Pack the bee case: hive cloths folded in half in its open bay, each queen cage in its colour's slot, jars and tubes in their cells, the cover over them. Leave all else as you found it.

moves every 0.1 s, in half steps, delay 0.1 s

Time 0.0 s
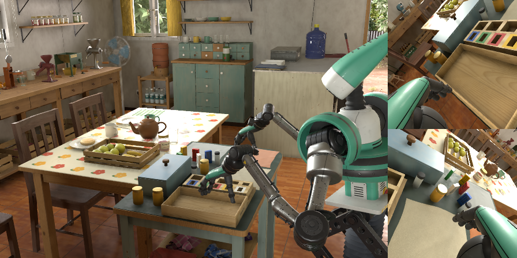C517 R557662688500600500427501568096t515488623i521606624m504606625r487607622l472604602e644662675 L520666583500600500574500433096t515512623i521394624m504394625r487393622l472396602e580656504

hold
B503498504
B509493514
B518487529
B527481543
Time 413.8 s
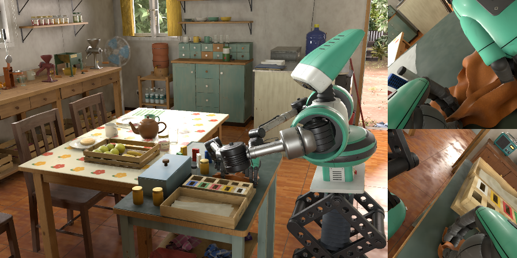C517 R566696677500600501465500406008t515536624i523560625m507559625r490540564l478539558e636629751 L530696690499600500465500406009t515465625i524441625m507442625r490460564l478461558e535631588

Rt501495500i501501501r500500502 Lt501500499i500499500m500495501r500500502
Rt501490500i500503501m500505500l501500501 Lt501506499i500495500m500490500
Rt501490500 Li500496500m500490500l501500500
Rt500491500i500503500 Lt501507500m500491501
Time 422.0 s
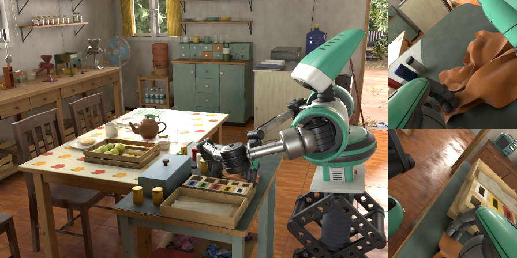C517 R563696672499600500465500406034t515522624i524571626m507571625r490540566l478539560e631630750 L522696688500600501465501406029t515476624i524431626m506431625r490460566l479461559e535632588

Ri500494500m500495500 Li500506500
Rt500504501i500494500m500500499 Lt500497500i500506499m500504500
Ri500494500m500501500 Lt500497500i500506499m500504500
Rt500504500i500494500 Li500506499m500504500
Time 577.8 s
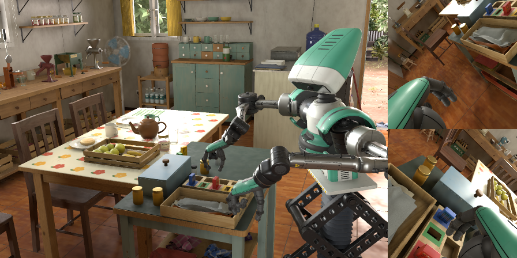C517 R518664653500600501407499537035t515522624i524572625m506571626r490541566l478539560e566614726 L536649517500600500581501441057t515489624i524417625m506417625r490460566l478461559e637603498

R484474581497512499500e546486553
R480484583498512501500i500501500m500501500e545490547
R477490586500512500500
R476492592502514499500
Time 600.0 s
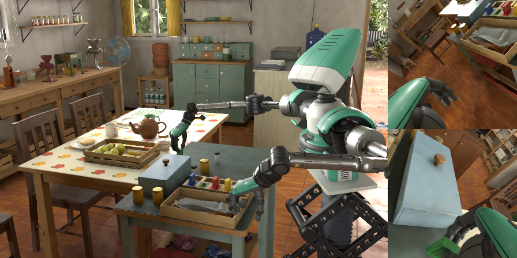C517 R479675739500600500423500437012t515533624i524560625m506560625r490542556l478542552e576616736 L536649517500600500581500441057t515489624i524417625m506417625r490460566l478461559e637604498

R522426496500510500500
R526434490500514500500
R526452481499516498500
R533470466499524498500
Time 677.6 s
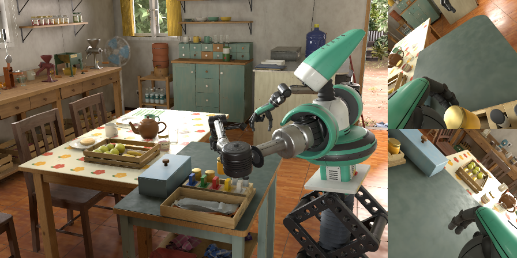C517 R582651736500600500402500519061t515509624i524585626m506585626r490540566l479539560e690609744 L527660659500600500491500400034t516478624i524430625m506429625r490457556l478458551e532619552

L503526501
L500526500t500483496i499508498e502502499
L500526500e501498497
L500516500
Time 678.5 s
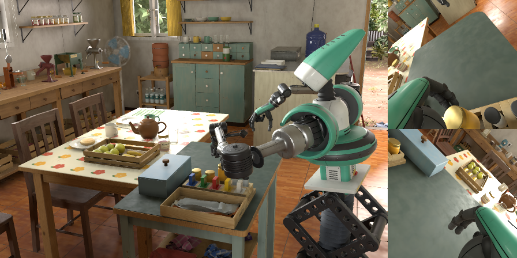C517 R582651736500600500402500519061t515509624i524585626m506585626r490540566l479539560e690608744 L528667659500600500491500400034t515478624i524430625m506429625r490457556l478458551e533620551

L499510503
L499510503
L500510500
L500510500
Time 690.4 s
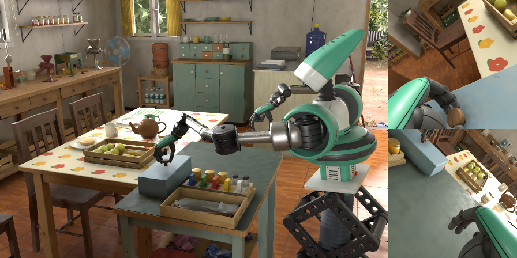C517 R582651736500600500402500519061t515509624i524585626m506585626r490540566l479539560e690608744 L463671687500600500600500490023t515473624i524435625m506436625r490460558l479460553e528621608

L500498500r500499498l500499498
L500492500
L500486500
L500478500t504468488r499499499l500499499
L502476499
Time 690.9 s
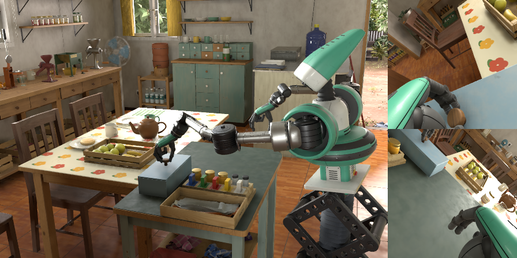C517 R582651736500600500402500519061t515509624i524585626m506585626r490540566l479539560e690609744 L463669687500600500600500490023t515473624i524435625m506436625r490459557l478459552e527620608

L502472499
L500474500r500498499
L500476500
L502482499
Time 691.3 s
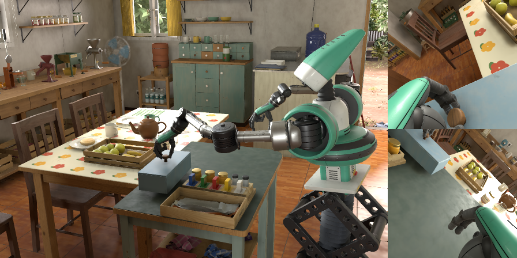C517 R582651736500600500402500519061t515509624i524585626m506585626r490540566l479539560e690608744 L463664687500600500600500491022t516473624i524435625m506436625r490457556l478458551e527618608

L502486499
hold
hold
hold
L500480500
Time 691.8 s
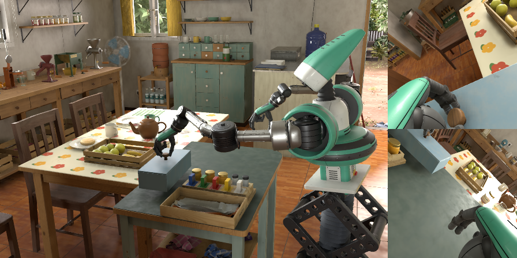C517 R582651736500600500402500519061t515509624i524585626m506585625r490540566l479539560e690608744 L463663687500600500600500491022t516473624i524435625m506436625r490457556l478458551e527618608

L500462500
L502450499
L504454498
L503456496
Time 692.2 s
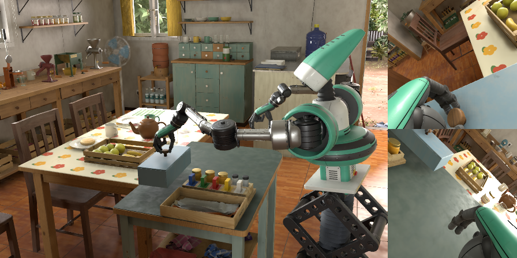C517 R582651736500600500402500519061t515509624i524585626m506585626r490540566l479539560e690608744 L463656687500600500600500491022t516473624i524435625m506436625r490457556l478458551e527615608

L504458498
L505458497500502500500
L509460496500504500500
L515462490500506500500e494482478
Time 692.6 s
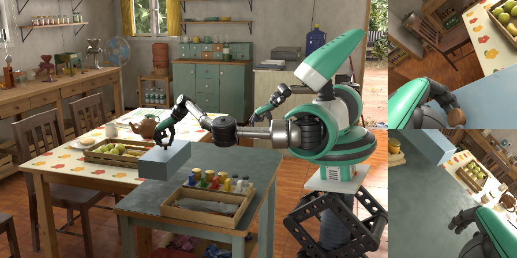C517 R582651736500600500402500519061t515509624i524585626m506585626r490540566l479539560e690609744 L464648686500600500599500490022t516473624i524435625m506436625r490457556l478458551e526612607

R502498499 L523468487500508500500e492486470
L527476482500514500500e492494460
L532484480500522500500
L536490478500526500500t502469487
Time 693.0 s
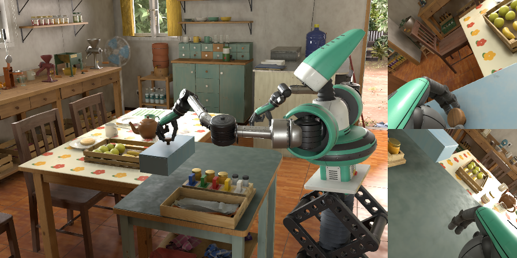C517 R582651736500600500402500519061t515509624i524585626m506585626r490540566l479539560e690608744 L469643684499600500598501482022t516473624i524435625m506436625r490457556l478458551e525610599

L541494475499530498500
L541496475499530498500
L540496476502532499500
L538496477502532499500
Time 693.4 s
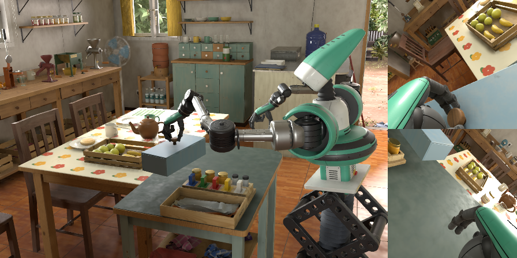C517 R582651736500600500402500519061t515509624i524585626m506585626r490540566l479539560e690608744 L477642679500600500592500462022t515473624i524435625m506435625r490457556l478458551e523613587

L540498476499532498500
L541498478499532498500
L539498479500532500500e504500454
L538498477500532500500
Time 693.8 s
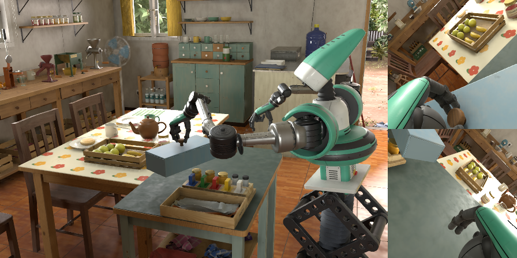C517 R582651736500600500402500519061t515509624i524585626m506585626r490540566l479539560e690608744 L485643674500600500581500442022t515473624i524435625m506435625r490457556l478458551e524614577

L538496477500532500500
L538496477501532497500
L538496477501532497500
L536498478500532500500
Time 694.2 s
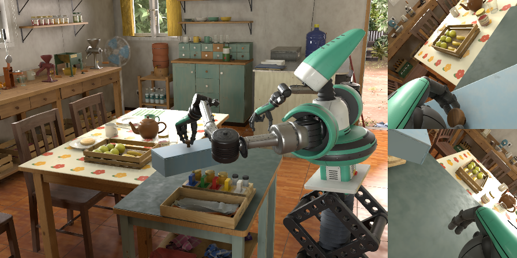C517 R582651736500600500402500519061t515509624i524585626m506585625r490540566l479539560e690608744 L492642670500600500566500425022t515473624i524435625m506435625r490457556l478458551e525615569

L537498480500532500500
L537496480500532500500
L536498478499532498500
L534498479499530498500
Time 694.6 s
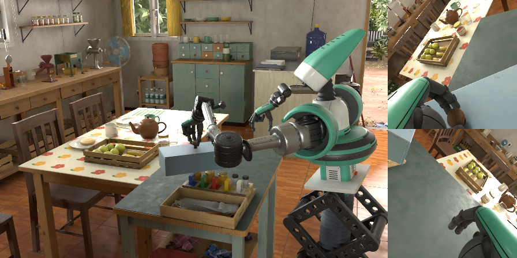C517 R582651736500600500402500519061t515509624i524585626m506585626r490540566l479539560e690608744 L500642666499600500547500412022t515473624i524435625m506435625r490457556l478458551e527615562

L532498480499530498500
L533498482500530500500
L533498482502530499500
L533496482502530499500
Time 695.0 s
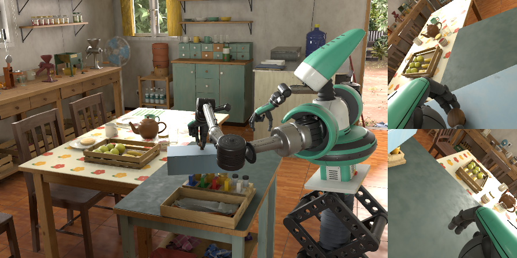C517 R582651736500600500402500519061t515509624i524585626m506585626r490540566l479539560e690608744 L507643662500600500527500404022t515473624i524435625m506435625r490457556l478458551e529616558

L531498481499528498500e508494480
L530498483499528498500
L528498484500528500500
L528500484500526500500
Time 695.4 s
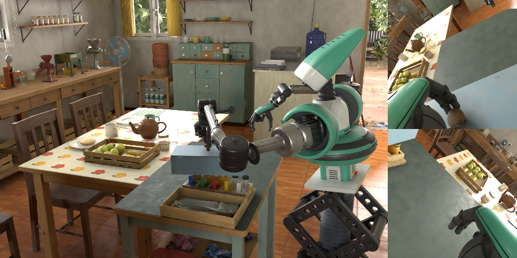C517 R582651736500600500402500519061t515509624i524585626m506585626r490540566l479539560e690608744 L513643658500600500507500400022t515473624i524435625m506435625r490457556l478458551e531615554

L526498485500522500500
L526498485500516500500
L524500486499512498500
L523500489499510498500
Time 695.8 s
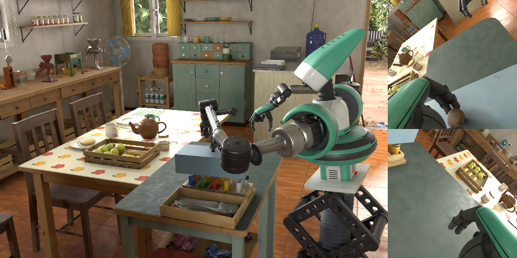C517 R582651736500600500402500519061t515509624i524585626m506585626r490540566l479539560e690608744 L518643655500600500492500400022t515473624i524435625m506435625r490457556l478458551e532616551

L520500490500510500500
L513500494
hold
L502498499
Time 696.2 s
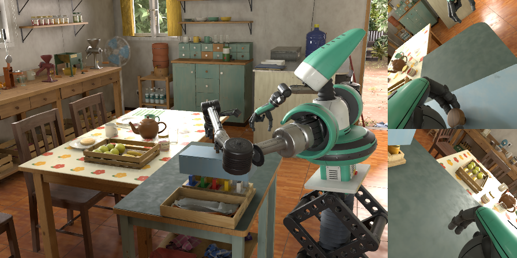C517 R582651736500600500402500519061t515509624i524585626m506585626r490540566l479539560e690608744 L521644653500600500487500401022t515473624i524435625m506435625r490457556l478458551e533616550

hold
hold
L498504501
L499514503500498500500
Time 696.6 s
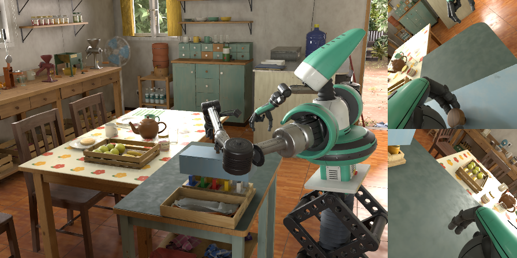C517 R582651736500600500402500519061t515509624i524585626m506585626r490540566l479539560e690608744 L521644653500600500487500401022t515473624i524435625m506435625r490457556l478458551e533616550

L499522503500496500500
L501524502
L500524500
L500524500
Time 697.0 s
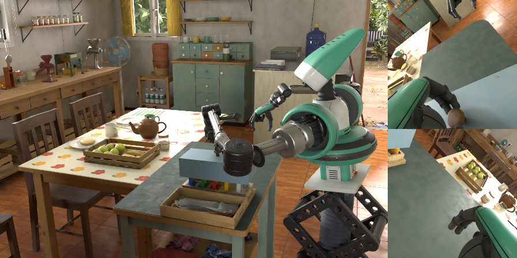C517 R582651736500600500402500519061t515509624i524585626m506585625r490540566l479539560e690608744 L521649654500600500489500401022t515473624i524435625m506435625r490457556l478458551e533617550

L500524500
L502522499
L502522499
L500520500
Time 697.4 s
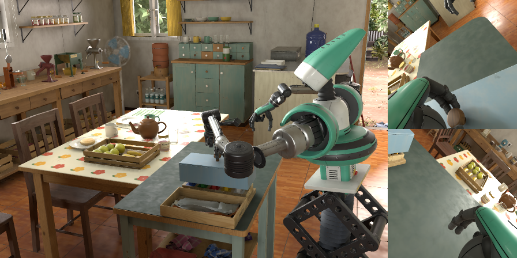C517 R582651736500600500402500519061t515509624i524585626m506585626r490540566l479539560e690608744 L521654654500600500489500401022t515473624i524435625m506435625r490457556l478458551e534619549

L500510500
hold
hold
L502502499
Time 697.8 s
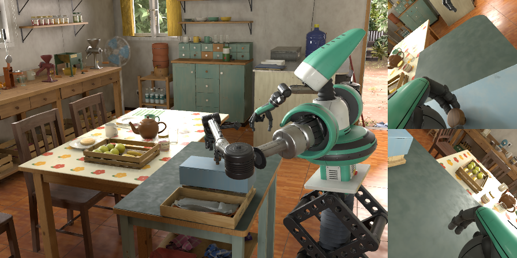C517 R582651736500600500402500519061t515509624i524585626m506585625r490540566l479539560e690608744 L521657654500600500489500401022t515473624i524435625m506435625r490457556l478458551e534619549

L502506499
L500510500
L500508500
L500510500t504469488
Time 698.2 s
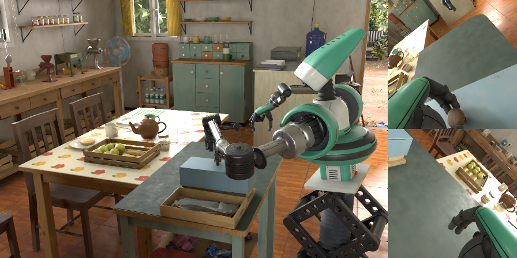C517 R582651736500600500402500519061t515509624i524585626m506585626r490540566l479539560e690608744 L521658654500600500489500401022t515473624i524435625m506435625r490457556l478458551e534620549

L500508500
L500508500
L503506501
L503504501
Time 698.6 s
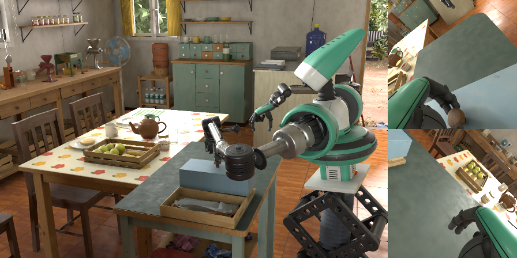C517 R582651736500600500402500519061t515509624i524585626m506585626r490540566l479539560e690608744 L521661654500600500489500401022t515473624i524435625m506435625r490457556l478458551e534620549

hold
hold
hold
L500504500
L500512500
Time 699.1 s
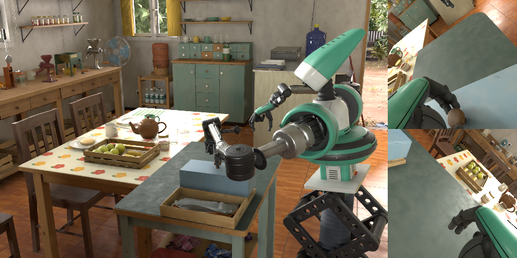C517 R582651736500600500402500519061t515509624i524585626m506585626r490540566l479539560e690608744 L521661654500600500488500401022t515473624i524435625m506435625r490457556l478458551e534620549

L502516499
L502514499
L500514500
L500512500
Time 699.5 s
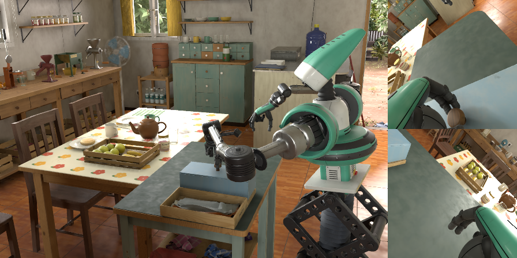C517 R582651736500600500402500519061t515509624i524585626m506585626r490540566l479539560e690608744 L521665654500600500488500401022t515473624i524435625m506435625r490457556l478458551e535621549

L500510500
L502510499
L500512500
L500514500
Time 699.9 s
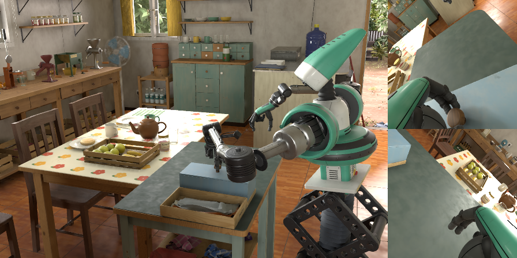C517 R582651736499600500402499519061t515509624i524585626m506585626r490540566l479539560e690608744 L521666654499600501488500401022t515473624i524435625m506435625r490457556l478458551e535622548

hold
L501514497
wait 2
L501510497
L499506498
L500502500e498496501
L500500500e497492499
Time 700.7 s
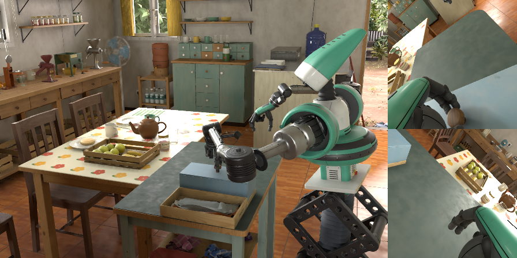C517 R582651736500600500402500519061t515509624i524585626m506585626r490540566l479539560e690608744 L521666654499600500488500401022t515473624i524435625m506436625r490457556l478458551e535621549

hold
hold
hold
hold
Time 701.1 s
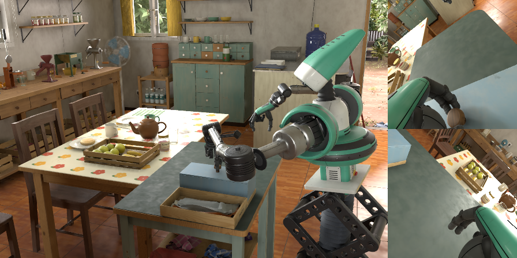C517 R582651736500600500402500519061t515509624i524585626m506585625r490540566l479539560e690609744 L521666654500600500488500401023t515473624i524435625m506435625r490457556l478458551e534621549

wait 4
Lt503476492i498513496m500511496
Lt501491498i499504499m500504499
Lt500501500i500499500m500499500
Lt500501500i500499500m500499500
Lt500501500i500498500m500498500
Lt500502500i500498500m500498500
Lt500503500i500497500m500497500
Lt500505500i500494500m500494500r500501502l500501503
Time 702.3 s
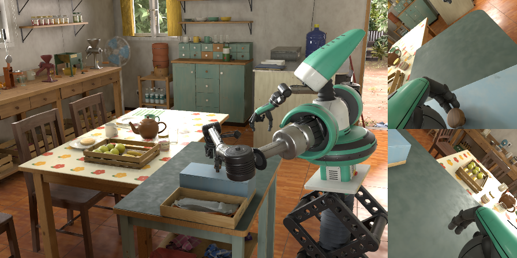C517 R582651736500600500402500519061t515509624i524585626m506585626r490540566l479539560e690609744 L521666654500600500488500401029t515476624i524432625m506432625r490457556l478458551e534621549

Lt500503500i500496500m500495500r500502506
Lm500497500r500502504l501502506
Lt500502500i500498500m500498500r500502507
Lt500503500i500496500m500497500l500500503
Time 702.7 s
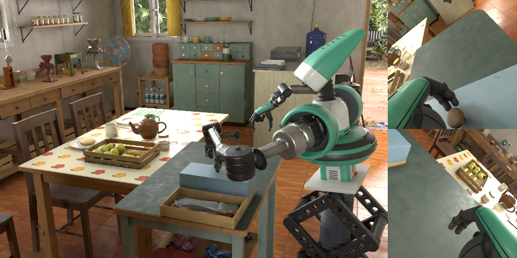C517 R582651736500600500402500519061t515509624i524585626m506585626r490540566l479539560e690609744 L521666654500600500489500401037t515479624i524428625m506427625r490459561l478460556e534621549

Lr500501504l500500502
Lr500500502l500500502
Lt500502500i499498500m500498500
Lt500504500i499497500m500496500
hold
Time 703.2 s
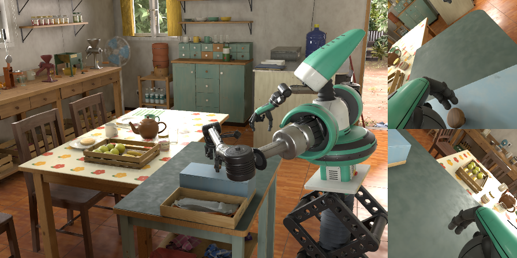C517 R582651736500600500402500519061t515509624i524585626m506585625r490540566l479539560e690609744 L521666654500600500489500401044t515483624i524423625m506424625r490460566l478461559e534621549

Li500498500
hold
hold
L502486499
L502470499
